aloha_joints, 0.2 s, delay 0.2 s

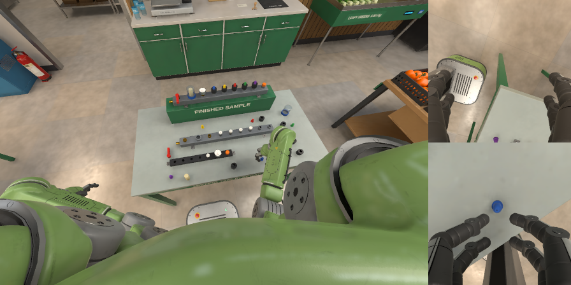R joints 30 -34 50 85 135 126 -127, 337 -343 880, 0 0 -100, -61 -79 0, 26, tips 18 -21 147, 18 21 146, -18 21 146, -18 -21 146. L joints 61 -28 61 81 117 151 -104, 247 491 968, 0 0 -100, 94 33 0, 126, tips 18 74 147, 18 -74 147, -18 -74 147, -18 74 147. Torso joints 811. Base. Head -10 62. Camera 94 -11 1639, 46 -8 -88, -18 -98 0
[1.056, -0.489, 1.071, 1.409, 2.048, 2.639, -1.810, 1.00, 0.018, 0.074, 0.147, 0.018, -0.074, 0.147, -0.018, -0.074, 0.147, -0.018, 0.074, 0.147, 0.517, -0.593, 0.880, 1.482, 2.361, 2.206, -2.213, 0.21, 0.018, -0.021, 0.147, 0.018, 0.021, 0.146, -0.018, 0.021, 0.146, -0.018, -0.021, 0.146, 0.811, 0.000, 0.000, 0.000, -0.179, 1.079]

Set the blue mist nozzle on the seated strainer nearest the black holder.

[1.057, -0.489, 1.071, 1.409, 2.049, 2.639, -1.811, 1.00, 0.018, 0.074, 0.147, 0.018, -0.074, 0.147, -0.018, -0.074, 0.147, -0.018, 0.074, 0.147, 0.507, -0.547, 0.810, 1.451, 2.413, 2.119, -2.150, 0.21, 0.018, -0.021, 0.146, 0.018, 0.022, 0.146, -0.018, 0.021, 0.147, -0.018, -0.021, 0.146, 0.811, 0.000, 0.000, 0.000, -0.181, 1.078]
